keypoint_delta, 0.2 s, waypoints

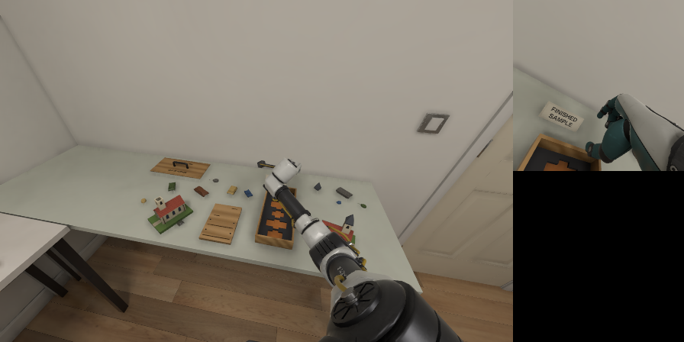R 158 548 707, 12 94 32, 33 -34 88, 32, tips 15 14 124, 15 79 125, 6 44 74, -10 40 66, -21 39 60. Base. Head -40 34. Camera 649, 2 60 80, 100 -3 0

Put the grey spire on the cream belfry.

R550505504469501500487503503t500500500i500500499m500500499r500500500l500500500 B500500500
